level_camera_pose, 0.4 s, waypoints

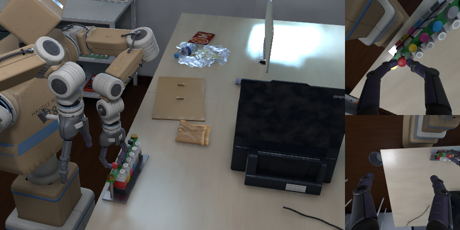R -234 709 870, 0 100 1, 25 -1 97, 126, tips 0 -74 146, 0 74 147. L -182 957 1156, 0 100 1, 83 -1 56, 16, tips 0 16 147, 0 -17 146. Base. Camera 1094, 1 55 84, 100 -2 0
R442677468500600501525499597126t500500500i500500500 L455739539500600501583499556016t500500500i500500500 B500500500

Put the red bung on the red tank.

R442677469500600500525500597126 L455739539500600500583499556002t500494498i500506499 B500501500
